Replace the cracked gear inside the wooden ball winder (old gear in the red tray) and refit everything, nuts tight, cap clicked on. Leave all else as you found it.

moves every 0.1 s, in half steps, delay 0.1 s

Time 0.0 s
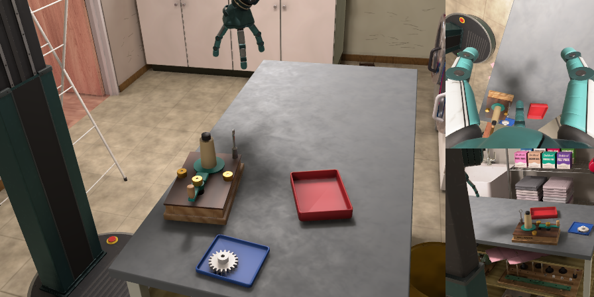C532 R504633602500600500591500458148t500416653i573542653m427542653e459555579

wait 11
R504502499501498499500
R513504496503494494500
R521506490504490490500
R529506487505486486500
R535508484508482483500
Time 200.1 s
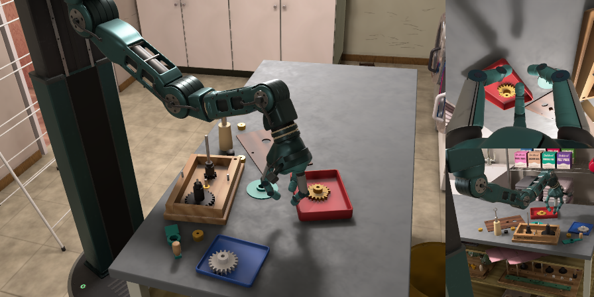C532 R523671469499599510451490586033t500475653i521512653m478513652e466627520

R416500420500516500500
R416502420499516501500
R416502420499516501500
R418502421500516500500
R425502428500514500500
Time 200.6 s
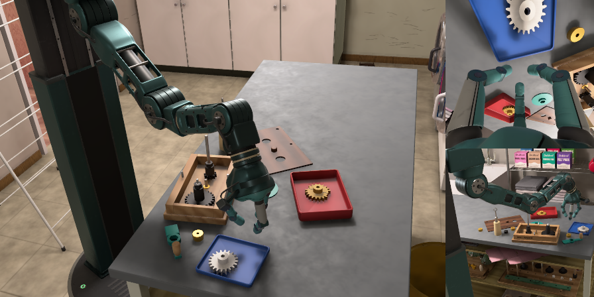C532 R501672448500599510464491593033t500475653i521512653m478513652e455629509

R434504436500512500500
R447508452500510500500
R462512464499508501500
R478510479
R491504492500502500500
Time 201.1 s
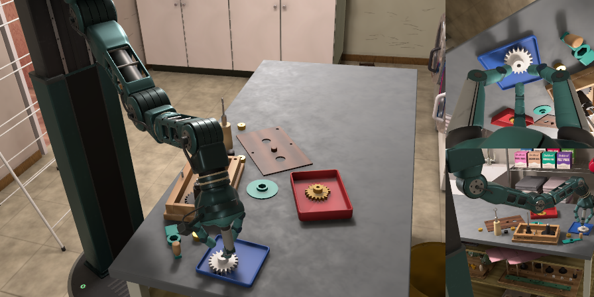C532 R487674434501599510473490596033t500475653i521512653m478513652e448625501

hold
hold
R501502501
R501510501
R501520501
R500526500
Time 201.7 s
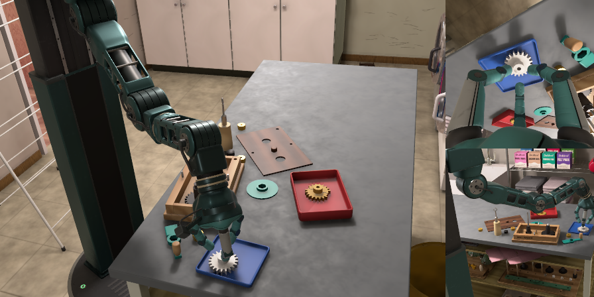C532 R486675434501599511473490596033t500475653i521512653m478513652e447625500

R500524500
R500518500
R500512500
R500506500
hold
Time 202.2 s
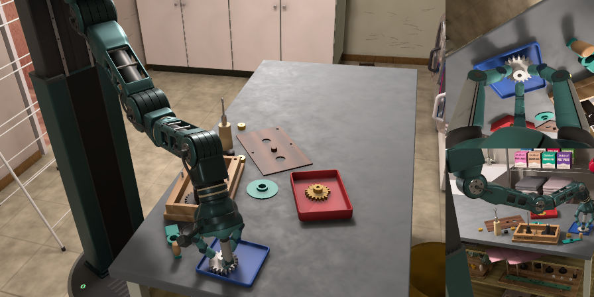C532 R487680434501599511473490596033t500475653i521512653m478513652e447626501

hold
Rt500501500i499500500
Rt500507500i494497500m505497500
Rt500512500i490494500m510494500
Rt500506500m510494500
Rt500505500m505497500
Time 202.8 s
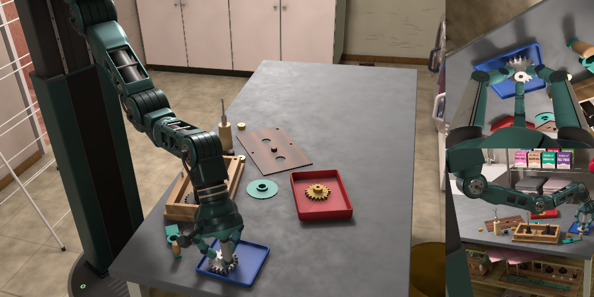C532 R486680434501599511473490596023t500482653i517510653m482510653e447626501

Rt500504498i495497497m504498497
Rt500509496i490494494m509495494
Rt500512494i485491491m515492491
hold
Rt500509495i488493493m512493493
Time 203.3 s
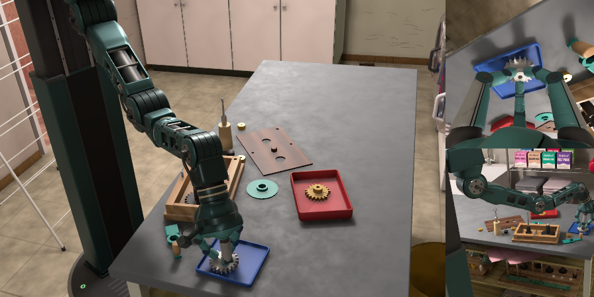C532 R487680434501599511473490596017t500485653i514508653m484509652e447626501

hold
hold
Rm512493494
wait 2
R500498500
R500494500
R500484500e501486501
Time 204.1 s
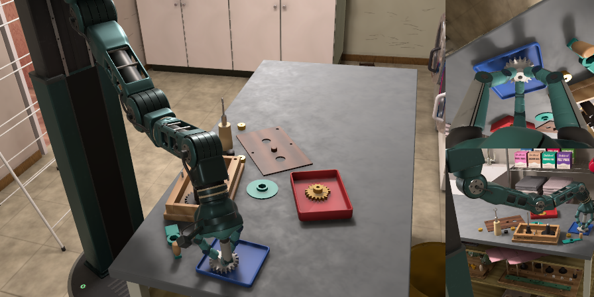C532 R486680434501599511473490596017t500485652i514508652m484509652e447626501

R500472500e501472501
R500462500e501460501
R500456500e501456501
R500448500e500456500
R500448500e500458500
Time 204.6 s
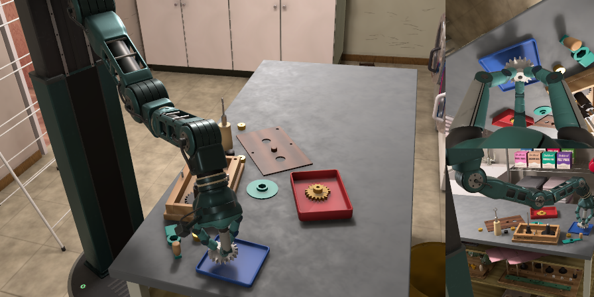C532 R487672434501599511473490596017t500485652i514508652m484509652e447618501

R500454500e501460501
R500462500e501460501
R500460500e501460501
R500460500e501460501
R500462500e501460501
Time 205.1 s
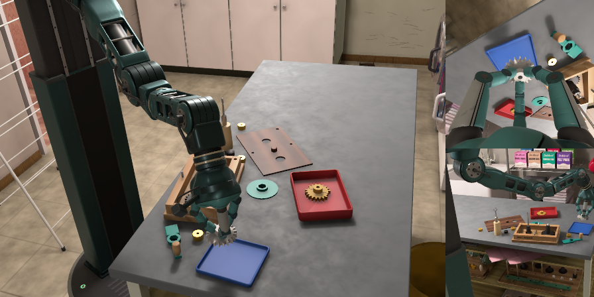C532 R487660434501599511474490596017t500485652i514508652m484509652e447607501

R500464500e501460501
R500462500e501462501
R500462500e501464501
R500462500e500464503
R499464501e500462503
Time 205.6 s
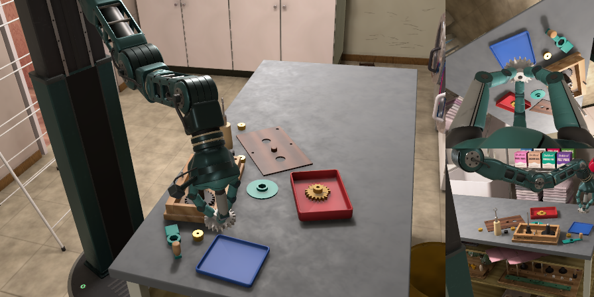C532 R487650434501599510473490596017t500485652i514508652m484509652e447597501

R499460501t500509496i488494494e500458503
R500456500i488494494e501456501
R500456500i488495494m512492494e501458501
R500460500i488495493e501458501
R500458500i488495494e501458501
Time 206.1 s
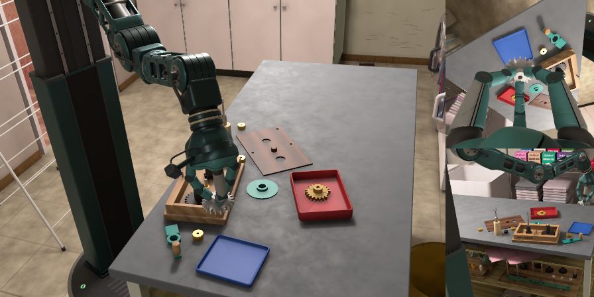C532 R486639434501599510474490596017t500485652i514508652m484509652e447586501

R500458500i488495494e501458501
R500458500i488495494e501458501
R500462500i488495494e501458501
R500468500i488495494e501460501
R500476500i488495494e501468501
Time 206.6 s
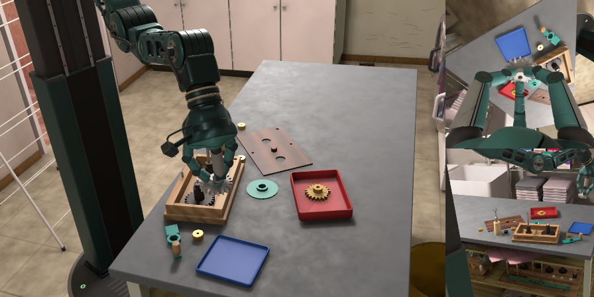C532 R486628434501599511473490596017t500485652i514508652m484509652e447575501

R500488500i488495494m512492494e500484503
Ri488495494m512492494
Ri488495494m512492494
Ri488495494m512492494
Ri487495494m512492494
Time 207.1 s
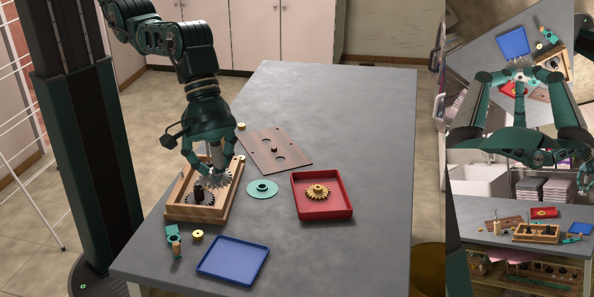C532 R486626434501599511474490596017t500485652i514508652m484509652e447571501

Ri487495494m512492494
R499504513i487495494m512492494
R496510533i487495494m512492494
R493522557500502500500i487495494m512492494
R489528575i487495494m512492494
R485534588500504500500i486495493m513491493
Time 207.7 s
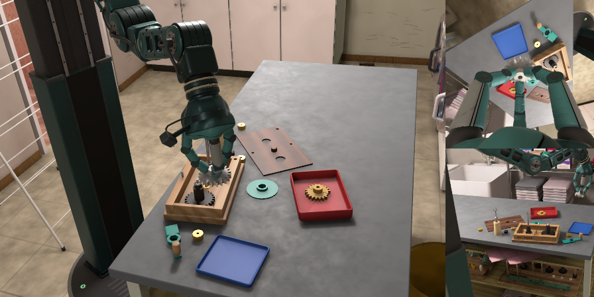C532 R486628440502599510474490596017t500485652i514508652m484509652e445579506

R484534595t499510495i485494492m514491492
R484536598501504501500t499510495i485494492m514491492
R485536596i485494493m514491493
R485538596501502501500i485494493m514491493
R485538596501504501500i485494493m514491493
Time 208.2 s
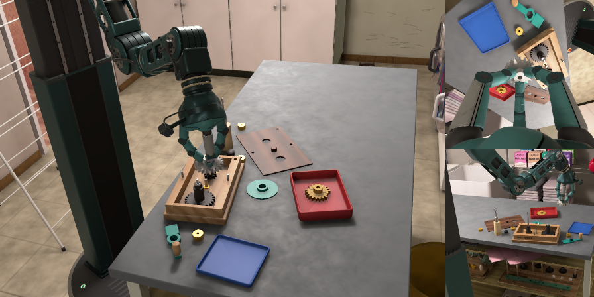C532 R481637465502599510477491597017t500485652i514508652m484509652e438599526

R485540596t499510495i485494492m514491492
R485542594500504500500t499510495i485494492m514491492
R486552587i485495492m514491492
R489562575503502500500i485495493m514491493
R491570558503502500500i486495493m514491493
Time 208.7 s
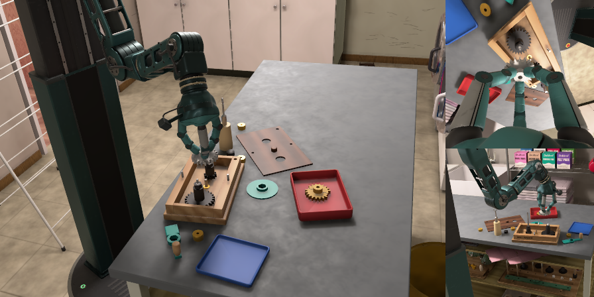C532 R477649489502600509480491598017t500485652i514508652m484509652e428610545

R494572538t499510496i486495493m514491493
R496564521500502500500t499510496i486495493m514491492
R499552510500504500500i486495493m514491492
R500534503t499510495i486495493m514491492
R500518500t499510495i486495493m514491493
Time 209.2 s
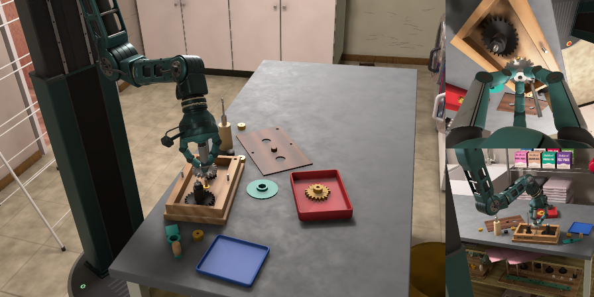C532 R476666499502599511482490598017t500485652i514508652m484509652e422613553

R500508500t499510495i486495493m514491493
Rt499510495i486495493m514491493
Rt499510495i486495493m514491492
Rt499510495i486495493m514491492
Rt499510495i486495493m514491492
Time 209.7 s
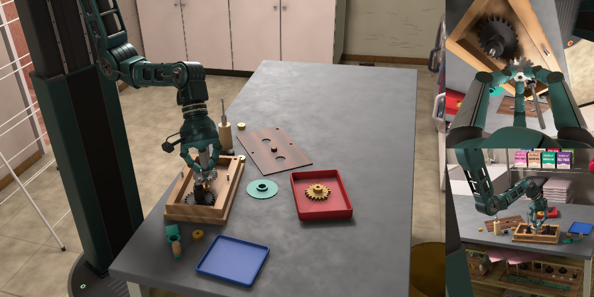C532 R476669499502599510483490598017t500485652i514508652m484509652e421613553

R500502500500496500500t499510495i486495493m514491492
R500504500499490499500t499510495i486495493m514491492
R500510500t499510495i486495493m514491492
R500514500500496500500t499510495i486495493m514491492
R499514501t499510495i486495493m514491492
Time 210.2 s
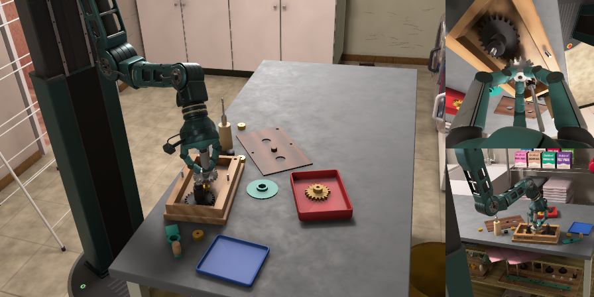C532 R476670499502599510478491597017t500485652i514508652m484509652e421613554

R500510500t499510495i486495493m514491492
R500506500t499510495i486495493m514491492
Rt499510495i486495493m514491492
Rt499510495i486495493m514491492
Rt499510495i486495493m514491492
Rt499510495i486495493m514491492
R500506500t499510495i486495493m514491492
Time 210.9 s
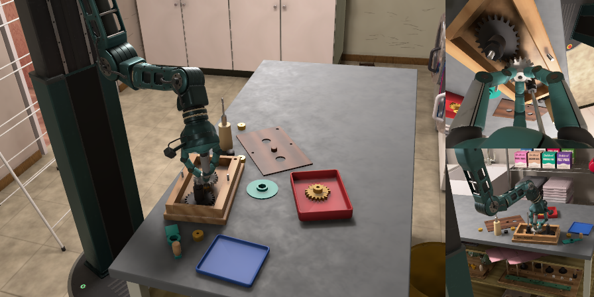C532 R476672499502599510478490597017t500485652i514508652m484509652e421613554

R500514500t499510495i486496493m514491492
R500516500t499510495i486496493m514491492
R500512500t499510495i486496493m514491492
R500506500t499510495i486496493m514491492
Rt499510495i486496493m514491492
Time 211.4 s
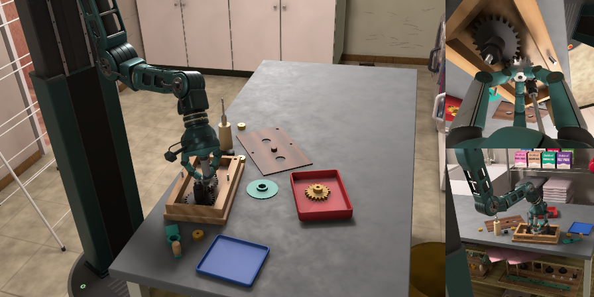C532 R476675499502599510478490597017t500485652i514508652m484509652e421613554

Rt499510495i486496493m514491492
Rt499510495i486496493m514491492
Rt499510495i486496493m514491492
R500504500t499510495i486496493m514491492
R500508500t499510496i486496494m514491493
R500508500t499510496i486496494m514491493
R500506500t499510495i486496493m514491492
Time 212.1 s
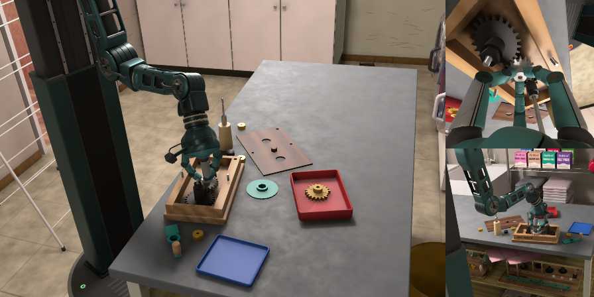C532 R476676499502599510478490597017t500485652i515508652m484509652e421613554

Rt499510495i486496493m515490492
Rt499510495i486496493m514491492
Rt499510495i486496493m514491492
Rt499510495i486496493m514491492
Rt499509496i487496494m513492493
Rt500504499i494498498m506496498
Rt500499500i501500500m500500501
Rm499501500
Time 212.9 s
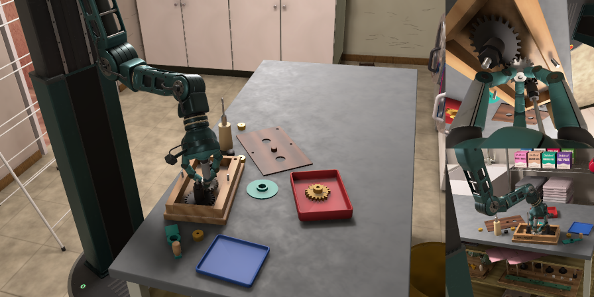C532 R476677499502599510478490597017t500485653i515508652m484509652e421613554

Rt500498499i501501499m499501499
Rt500498500i502501500m498501499
Rt500496500i503502500m497502500
Rt500493500i505503500m495503500
Rt500492500m497502500
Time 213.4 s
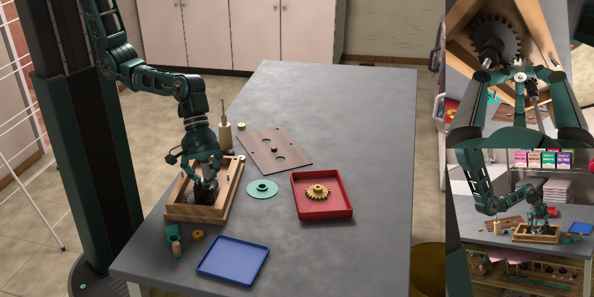C532 R476677499502599510478490597024t500482652i518510652m481511652e421613554

Rt500493500m499501500
hold
hold
hold
R500498500t500501500
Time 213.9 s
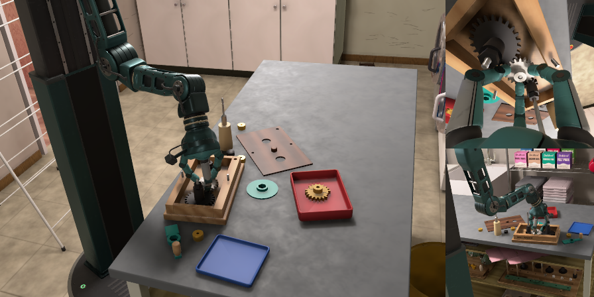C532 R476677499502599510478490597035t500473652i522512652m478513652e421613554

R500496500t500502500
hold
hold
hold
R500484500t500499500
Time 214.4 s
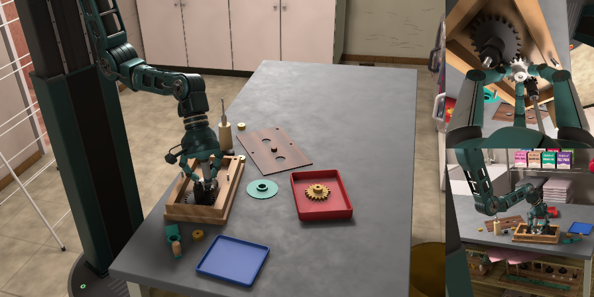C532 R476676499502599510478490597034t500475652i522512652m478513652e421613554

R503470497500498500500t500503499i496498498m505497498
R525460485499492499500t500501500i499499500m502499500
R552458478497484500500t500502499i497498499m503498499
R576466496496478499500t500505498i493496497m507496497
R587480528496476499500t500500501i500500501m501500500
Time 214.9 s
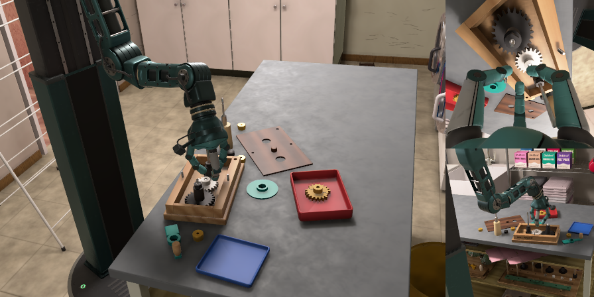C532 R483667496502600509470492595028t500477651i519511651m481511652e425612551

R580494558496476499500t500503500i497498499m504498499
R571506576496476499500t500498501i504502502m495503502
R563514585496476499500t500498501
R563516588496476499500
R563518585496476499500i502501501m498501501
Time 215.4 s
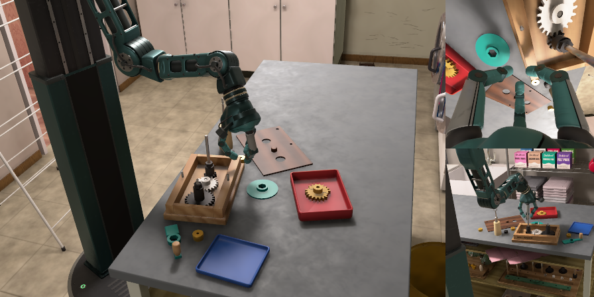C532 R502668514501600505450496586028t500477652i519511652m481511652e433611553

R564518584496476499500
R560518582497476500500
R557518579497478500500
R550516570499480499500
R541516559499484499500
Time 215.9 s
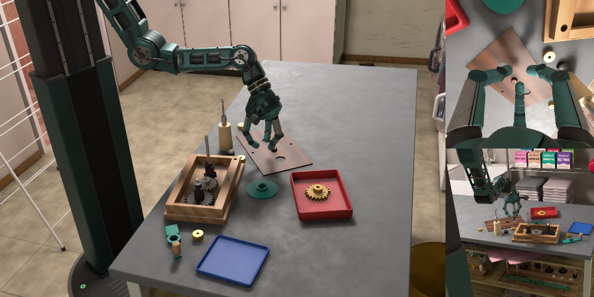C532 R518673536500600501432499574030t500476653i520512652m479512652e441608559

R531518543499488499500
R522516529500490500500
R510512515500494500500
hold
hold
